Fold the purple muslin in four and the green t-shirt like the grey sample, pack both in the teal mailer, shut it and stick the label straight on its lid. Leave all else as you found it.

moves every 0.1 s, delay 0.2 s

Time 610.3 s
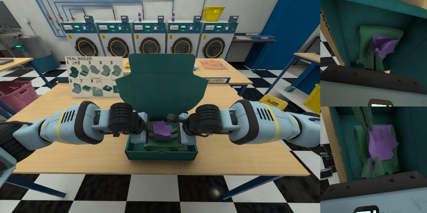C541 R517608319461587530501468595010e613557284 L493607320538588530501467594002e398566288 E500542

R500507494496500500500 L500507493496500500500
R500507494496500500500 L500507494496500500500
R500506494496500500500 L500506495496500500500
R500505495497500500500 L500505495497500500500
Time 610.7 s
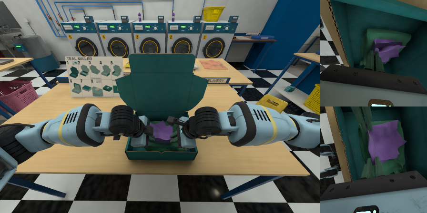C541 R517612316461589525501474596010e613558284 L493610317538589524501474596002e398568287 E500542

R500503497498500500500 L500503497498500500500
R500501499
hold
hold
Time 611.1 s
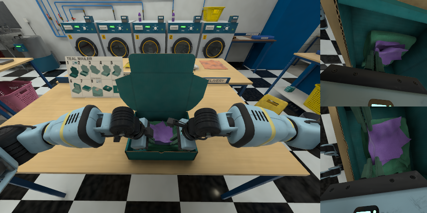C541 R517613315461590521501478597010e612559284 L493612316538590520501478597002e398569287 E500542

hold
R500497502 L500496502
R500494503501500500500 L500493504501500500500
R500491504 L500491505
R500490505502500500500 L500491505501500500500
R499488507 L499489506502500500500
